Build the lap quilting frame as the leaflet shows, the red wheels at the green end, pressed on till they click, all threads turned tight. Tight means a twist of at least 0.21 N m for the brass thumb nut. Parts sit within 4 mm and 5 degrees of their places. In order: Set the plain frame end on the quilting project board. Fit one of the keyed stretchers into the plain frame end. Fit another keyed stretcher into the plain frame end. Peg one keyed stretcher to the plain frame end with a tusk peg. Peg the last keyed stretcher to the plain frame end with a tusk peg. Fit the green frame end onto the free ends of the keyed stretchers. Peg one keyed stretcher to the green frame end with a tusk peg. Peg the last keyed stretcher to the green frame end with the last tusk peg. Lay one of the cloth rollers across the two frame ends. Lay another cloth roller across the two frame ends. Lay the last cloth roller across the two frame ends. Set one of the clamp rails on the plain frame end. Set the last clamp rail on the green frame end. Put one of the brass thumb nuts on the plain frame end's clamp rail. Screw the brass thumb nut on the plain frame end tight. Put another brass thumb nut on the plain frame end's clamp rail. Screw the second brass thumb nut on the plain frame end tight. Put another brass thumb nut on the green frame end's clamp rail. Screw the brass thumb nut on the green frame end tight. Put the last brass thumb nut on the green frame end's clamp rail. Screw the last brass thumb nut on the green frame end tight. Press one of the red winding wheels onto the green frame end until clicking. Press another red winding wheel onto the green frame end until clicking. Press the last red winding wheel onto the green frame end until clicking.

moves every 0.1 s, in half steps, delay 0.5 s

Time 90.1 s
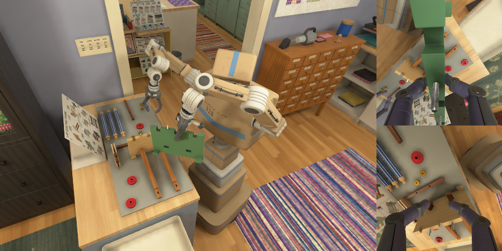C543 R453719512489599488599510488035t500474646i500526646e457646573 L494685425474596507476500403011t500513645i500486646e569627420

R512500373494476495500e502508390 L490598448500466503500
R512498373494476495500 L488598447501468504500
R512506370494476495500 L491598447502470503500
R511518376492478496500 L492592454502472503500
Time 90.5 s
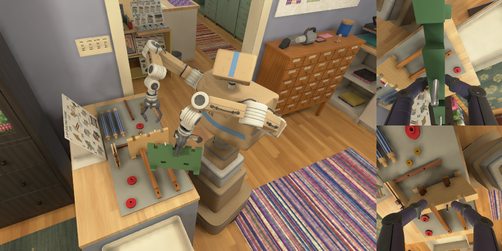C543 R454721492494599486600506501044t500470646i500530646e455642557 L491702416473596503493501400011t500513645i500486646e567634411

R510546391492480496500 L496578471500480503500
R508574408493482497500 L498562487498490501500
R507594418492484499500 L500550497498496501500
R506598426492486499500 L501536502
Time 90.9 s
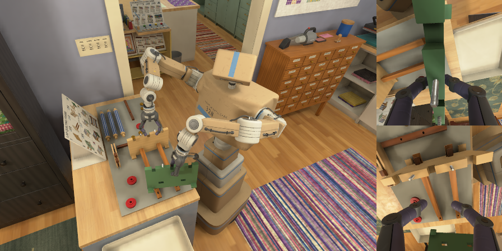C543 R456722466501599483598502518044t500470646i500530646e456642534 L488724404471596497517502401011t500513645i500486646e564646402

R506598429494488499500 L502518503
R507590435494488499500 L502502503
R506570451494492499500
R503548466496494501500
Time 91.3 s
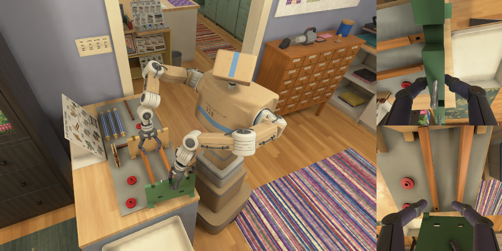C543 R458734443507598481595499531044t500469646i500530646e461650513 L487741398471595493529502404011t500513645i500486646e560658398

R501524484
R502506496
hold
hold
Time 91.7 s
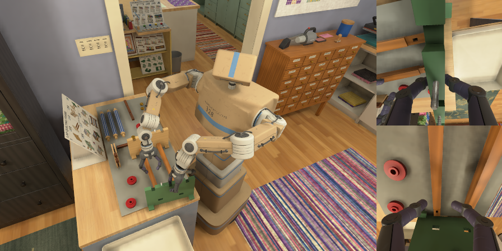C543 R459756427511597478591499540044t500469646i500530646e468670495 L487745399470595493529502404011t500513645i500486646e560662397

hold
hold
R502496506
R503496508
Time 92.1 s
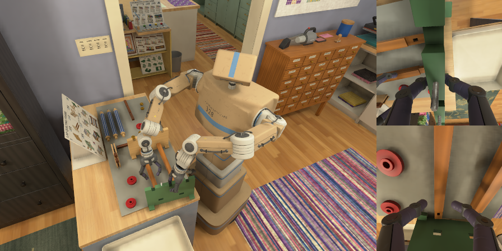C543 R459759425511597478591500542044t500469646i500530646e470673493 L487745399470595493529502404011t500513645i500486646e560662397

hold
hold
hold
R504512502 L502494506
R506528498 L500494510
